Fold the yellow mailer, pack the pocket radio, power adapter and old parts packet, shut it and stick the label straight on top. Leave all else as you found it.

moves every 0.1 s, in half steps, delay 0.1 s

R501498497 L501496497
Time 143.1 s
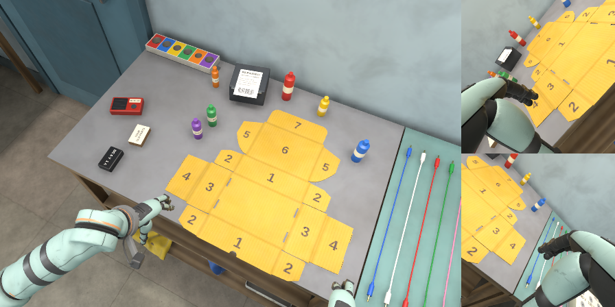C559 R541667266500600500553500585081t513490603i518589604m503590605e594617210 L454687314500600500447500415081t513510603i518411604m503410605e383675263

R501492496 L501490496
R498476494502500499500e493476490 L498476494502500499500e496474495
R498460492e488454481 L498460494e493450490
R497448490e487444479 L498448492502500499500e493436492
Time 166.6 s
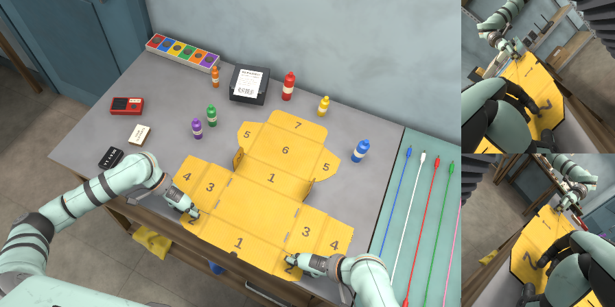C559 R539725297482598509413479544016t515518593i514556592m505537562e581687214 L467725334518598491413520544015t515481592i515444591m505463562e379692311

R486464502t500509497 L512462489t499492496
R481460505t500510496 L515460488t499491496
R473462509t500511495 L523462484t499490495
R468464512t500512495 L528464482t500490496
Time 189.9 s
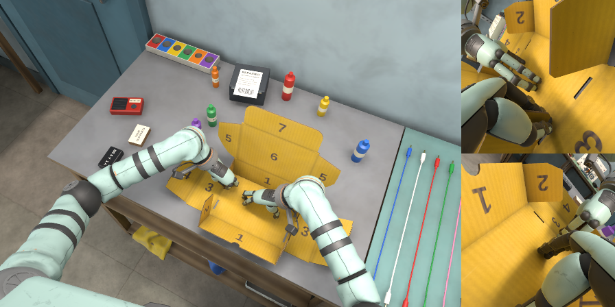C559 R517723337499600501411499545081t514494603i518588605m503590604e563680260 L493722355507599513412500548000t513466603i518458606m503457604e408684328

hold
R506508499t499505503i500497501
R507494496500500498500t499513502i500491500m500490501
R507474494501500498500t499517502i500486501m500486501
R507448494505500497500t499510500m501487501
R506428490507500496500t499506499i500489500m501488500
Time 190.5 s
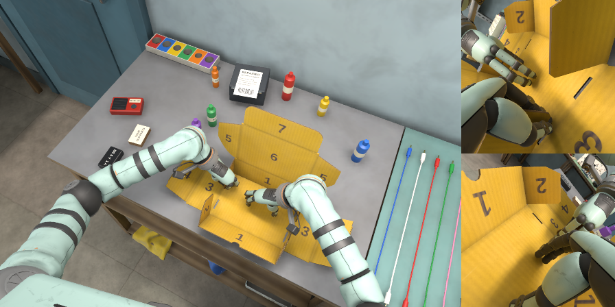C559 R519718336501600503411500545055t513508605i518575606m503577605e566678259 L493722355507599513412500548000t513466603i518457606m503457604e408684328

R515418478513500493500t500506499i500490500m500488500
R527418462518500491500t500509499i500490499m500488499
R539430451522500490500t500510500i500489500m500489500
R545446443524500488500t500509499i500494499m500497499
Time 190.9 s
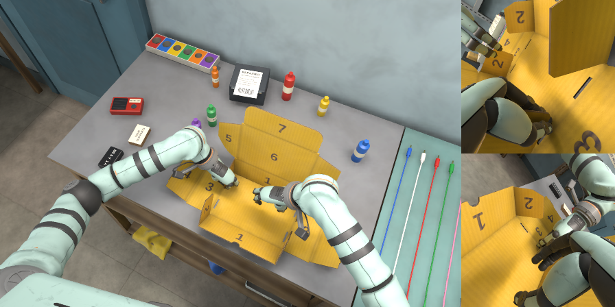C559 R524701330507598516411499545035t513516604i518563605m503563605e576672252 L493722355507599513412500548000t513466603i518458606m503457604e408684328

R546474445526500487500t500499500i500499500m500499500e539506428
R541504452526500487500t500501500i500498500m500498500e526524425
R533522459522498488500t501508498i500493499m500496499e515530432
R522532465516498492500t500500501i500499500m500499500
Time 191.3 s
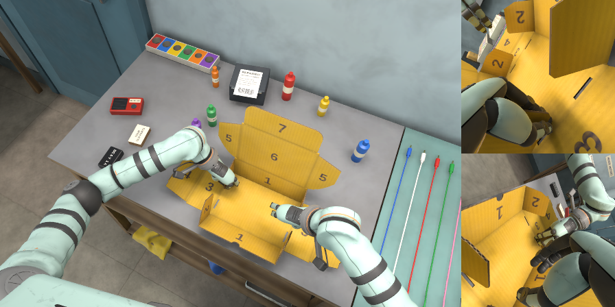C559 R533700320517592535410499544027t513520604i518559605m503560605e583675235 L493722355507599513412500548000t513466603i518458606m503457604e408684328

R507536469509500496500t500504500i500497500m500498500
R493538471t499497501i500502501m500500501 Li498521489m501505498
R488532476t500499500
R487526481
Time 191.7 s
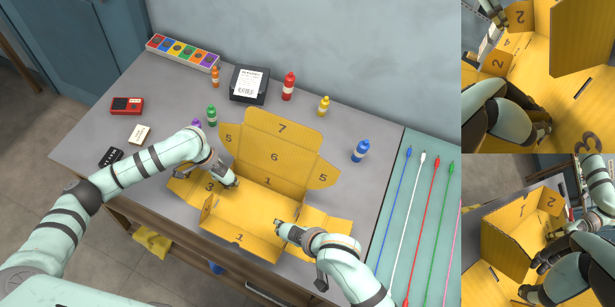C559 R533708314518590539410499544025t513521605i518558606m503559605e583680227 L493722355507599513412500548000t513466603i518458606m504457604e408684328

R491516488
hold
R500498498
hold
Rt500502500i500497500m500498500
Rt500505500i500494500m500495500 Lt505478489i498520489m500504498
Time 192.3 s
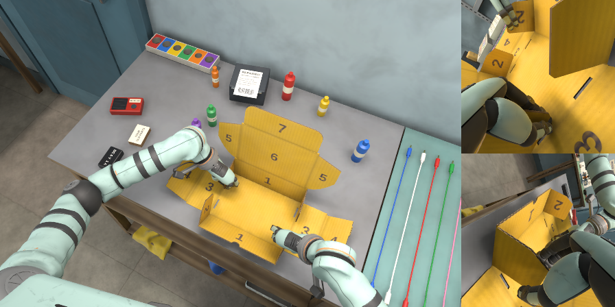C559 R532710312518591538410499544026t513520605i518558606m503559605e582682226 L493722355507599513412500548000t513466603i518458606m504457604e408684328

Rt500505500i500494500m500495500
Rt500505500i500494500m500494500
Rt500504500i500494500m500494500
Rt500504500i500494500m500494500 Lt505479490i498519490
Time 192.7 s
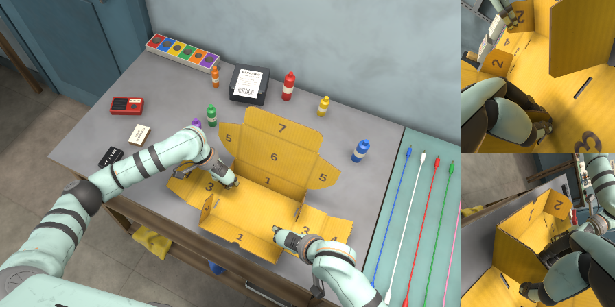C559 R532710313518591538410499544014t513525605i518552606m503553606e582682226 L493722355507599513412500548000t513466603i518458605m504457604e408684328

Rt500504500i500493500m500494500
Rt500505500i500493500m500494500
Rt500505500m500494500
Rt500505500i500496499m500495500
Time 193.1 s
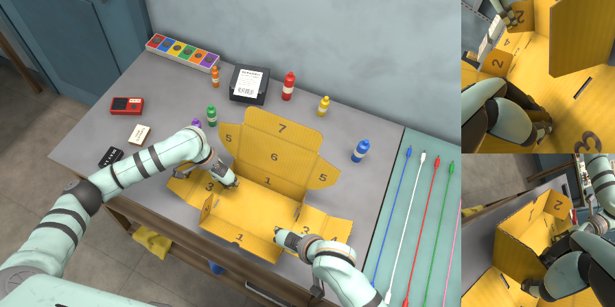C559 R532710313518591538410499544003t513530605i518545606m503546606e582682226 L493722355507599513412500548000t513466603i518458605m504457604e408684328

Rt500503499i500496499m500499499
Rt501513495i499490496m500497497
Rt502521490i498485493m500495496
Rt503524489i497483492m500494497
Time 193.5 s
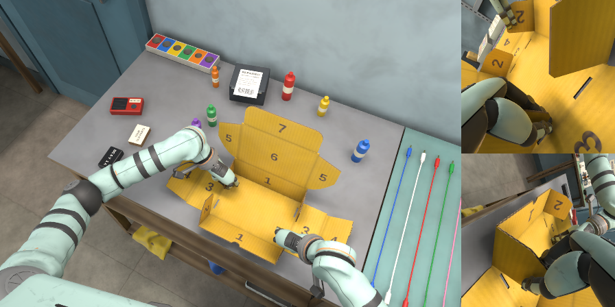C559 R532710313518591538410499544000t513531605i518543606m503543604e582682226 L493722355507599513412500548000t513466603i518458605m504457604e408684328

Ri497482491m501494497
hold
Rm501494497
R499500502494500501500t502523489
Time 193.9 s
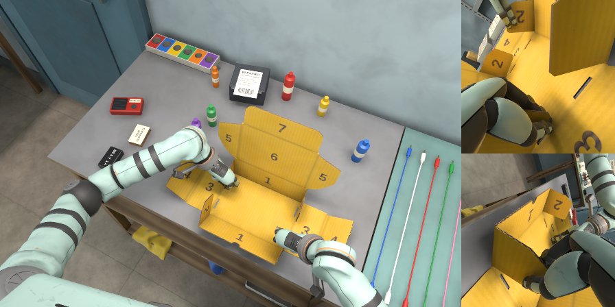C559 R532710313518591538410499544000t513532604i518542606m504542604e582682226 L493722355507599513412500548000t513466603i518458605m504457604e408684328

R501502510487500505500
R506510523480500509500
R513520536474500513500
R513524536471500514500
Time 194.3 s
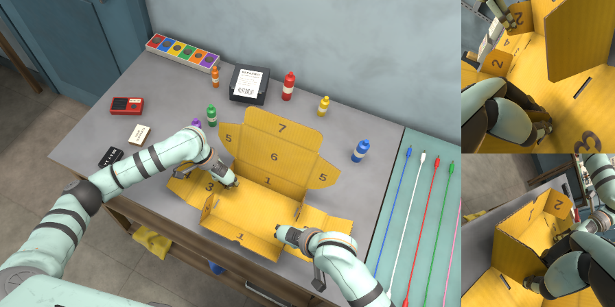C559 R533712316513595528410500544000t513532604i518542605m504543604e582679233 L493722355507599513412500548000t513466603i518458605m504457604e408684328

R512526530471500514500 Lm500503499
R510526522474500513500
R508526516480500509500
R507522513485500506500 L499504498505500497500
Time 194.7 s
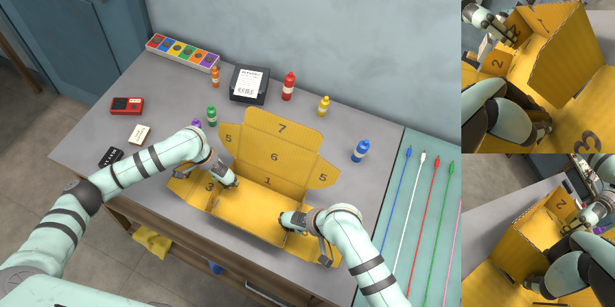C559 R535717321503600507410500544000t512532604i518542605m504543605e579677242 L493722355507599513412500548000t513466603i518458605m504457605e408684328

R504518507489500505500 L499504496516498492500
L497504495529498484500
Rt504523489i497484492m500492495 L494506493542498479500
L494506493547496475500e459554446
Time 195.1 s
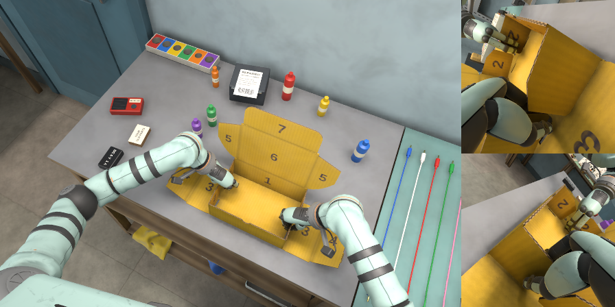C559 R536719323500600500410500544000t513532604i518542605m504543605e577677245 L493722355515594529411500547000t513466603i518458605m504456605e401689323

L496508493547496475500
R500504500500500500500 L497508495540498479500
L497508497529500486500
L500506498516500492500t505480491m500505498
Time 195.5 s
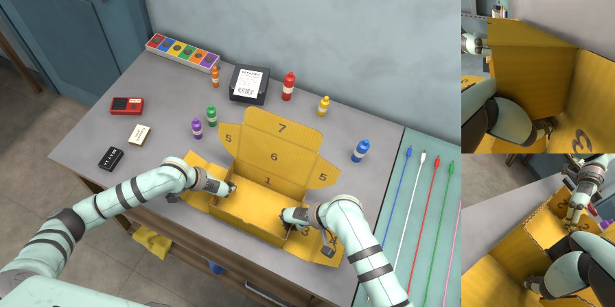C559 R536719323499600500410499544000t513532604i519541605m502543605e577677245 L493722355529577557411500545000t513466603i517459605m504456605e395698313

hold
Lt503483492i499512494m500506497
Lm501506496
hold
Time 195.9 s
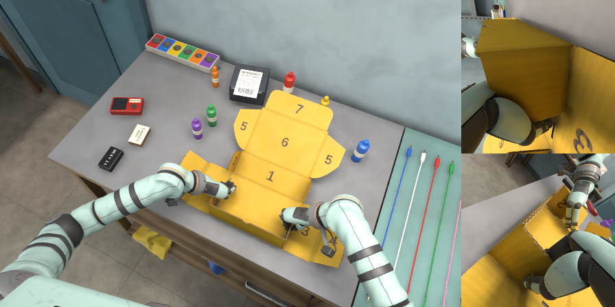C559 R536719323499600500410499544000t513532604i519541605m502543605e577677245 L493722355530575559410500544000t510462602i517463603m503458605e395698312

Li499512494
L498504499504500499500
L497492503495500503500t504491496i500504497m500501498
L498476507483500506500t503506501i501488502m499492500
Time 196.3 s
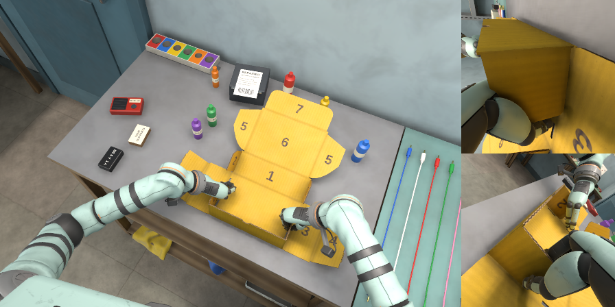C559 R536719323499600500410499544000t513532604i519541605m502543605e577677245 L493722355528576558410499544000t510462602i517464603m504457604e395697314

L500468508476500510500t502518503i502481503m499483502
L500468508471500514500t502519502i502481502m499486501
L501470506469500514500t501515502i500486501
L501472506471500516500
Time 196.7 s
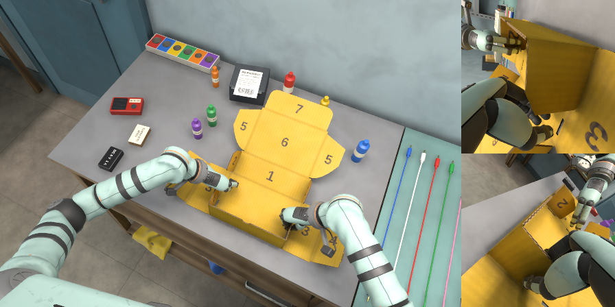C559 R536719323499600500410499544000t513532604i519541605m502543605e577677245 L492716356521588542410500544020t512476604i519446606m503443606e399688323

L502472510473500515500t501502501i499498500
L505474513472500513500i499500499
L506478517474500513500
L509482518478500510500
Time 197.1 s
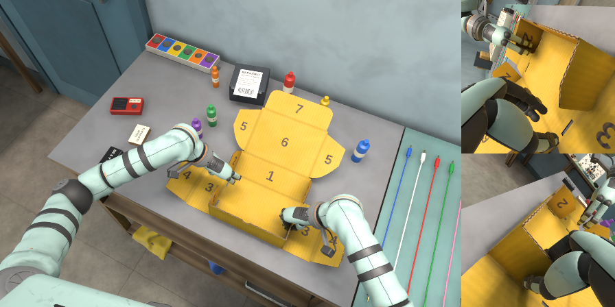C559 R536719323499600500410499544000t513532604i519541605m502543605e577677245 L493711358511597522410500544026t513480605i518442606m503441605e406679330

L512488524482500509500
L516496529486500508500
L514500529489500505500
L510500524495500503500
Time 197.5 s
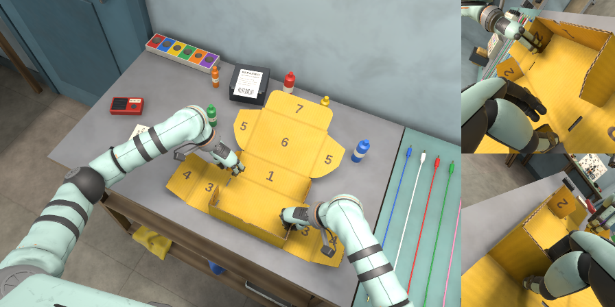C559 R536719323499600500410499544000t513532604i519541605m502543605e577677245 L496710363504600508410500544026t513480605i518442605m503441605e415674333

L507498513499500502500
Rt503523489i497484492m502491495
hold
hold
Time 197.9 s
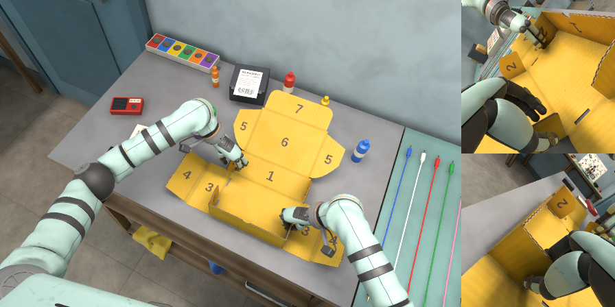C559 R536719323499600500410499544000t513532604i518541605m503543605e577677245 L497710366503600506410500545026t513480605i518442605m503441605e418673333

Lt500493499i500504500m500505500
hold
Lt500494500i500504500m500505500
Lt500496500i500504500m500505500
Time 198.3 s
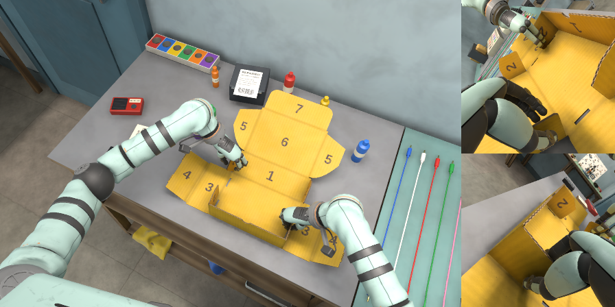C559 R536719323499600500410499544000t513532604i518541605m503543605e577677245 L497710366503600507410500545018t513475604i518445605m503445605e418673333

Lt500497500i500504500m500505500
Lt500496500i500504500m500505500
Lt500496500i500504500m500506500
Lt500496500i500504500m500505500
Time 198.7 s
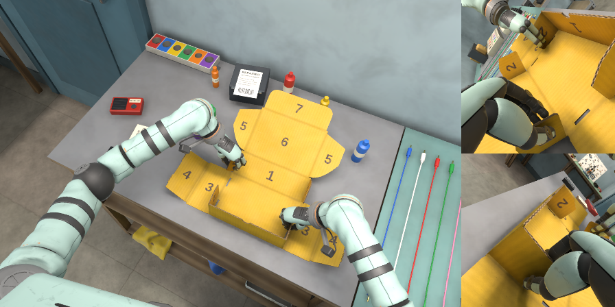C559 R536719323499600500410499544000t513532604i518541605m504543605e577677245 L497710366503600507410500544009t513471605i518449605m503451605e417673333

Lt500495500i500505500m500506500
Lt500495500i500505500m500505500
Lt499500500i500505500m500501500
Lt500498499i500503500m500502499
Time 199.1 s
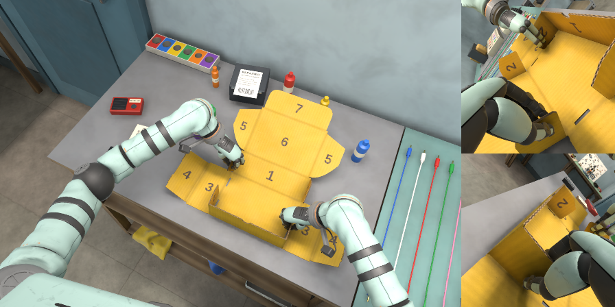C559 R536719323499600500410499544000t513532604i518541605m503543605e577677245 L497710366503600507410500545001t513468605i518454605m503455606e417673333

Lt501488495i500506497m501505497
Lt502478490i499511494m501508495
Lt503472487i499514492m501510495
Lt503474487
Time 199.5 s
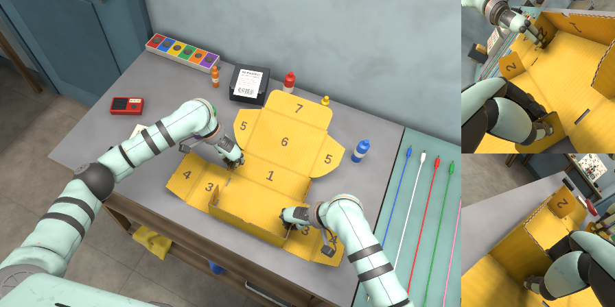C559 R536719323499600500410499544000t513532604i518541605m504543605e577677245 L497710366503600507410500545000t513467604i518456605m503456605e417673333

Lm501510495
Lt504476488i501515493m501511494
hold
hold
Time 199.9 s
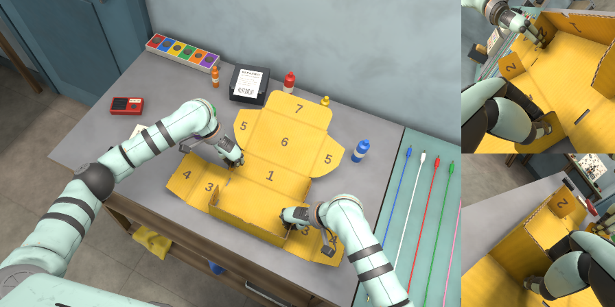C559 R536719323499600500410499544000t513532604i518541605m504543605e577677245 L497710366503600507410500545000t513466604i517456605m505456606e417673333

L499498494
L498498490502498500500
L496500485507498496500
Ri498485493 L490504478513500493500
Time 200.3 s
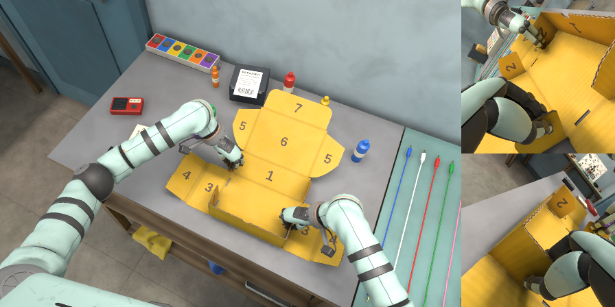C559 R536719323499600500410499544000t513532604i518541605m504543605e577677245 L497710365504600508410500544000t513466604i519456605m504456606e415674333

L486510471514500492500
L486516469514500492500
L486520469516500492500e467538476
L486526471517500494500e470540473
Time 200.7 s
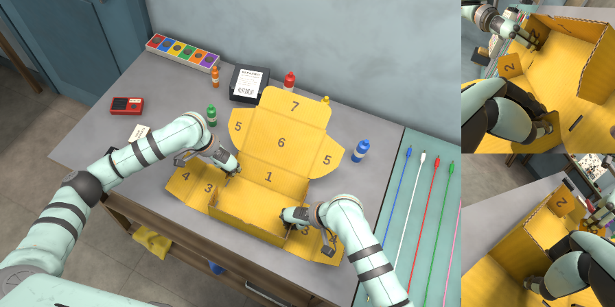C559 R536719323499600500410499544000t513532604i519541605m504543605e577677245 L494712360510598520410500544000t513466604i519456605m504457605e406681329

L487530474513500495500
L491532480509500496500
L494530485507502496500
L496528491507502496500
